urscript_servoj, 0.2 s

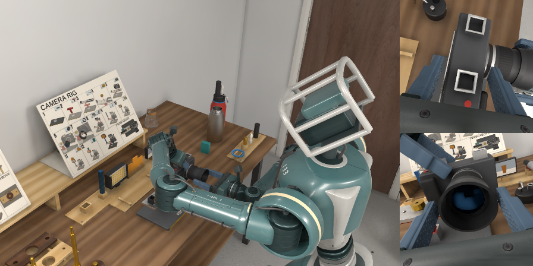R joints 40 35 -88 118 132 83 96, 474 -90 132, 100 2 -1, 2 -100 -5, 76. L joints 90 14 -97 64 -60 56 -48, 564 -61 170, 2 -60 -80, -100 -2 -1, 59. Torso joints 336. Base. Camera -154 1004 1120, 43 -73 -53, -84 -54 5
servoj([0.7014, 0.6071, -1.5294, 2.0620, 2.2952, 1.4475, 1.6812]) # right
rq_move(79) # right
servoj([1.5703, 0.2365, -1.6937, 1.1240, -1.0557, 0.9717, -0.8353]) # left
rq_move(119) # left
set_torso([0.336])
set_base([0.000, 0.000, 0.0000])

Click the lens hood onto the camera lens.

servoj([0.7035, 0.6182, -1.5333, 2.0623, 2.2904, 1.4333, 1.6894]) # right
rq_move(57) # right
servoj([1.5663, 0.2387, -1.6915, 1.1251, -1.0547, 0.9706, -0.8426]) # left
rq_move(103) # left
set_base([0.000, 0.000, -0.0001])
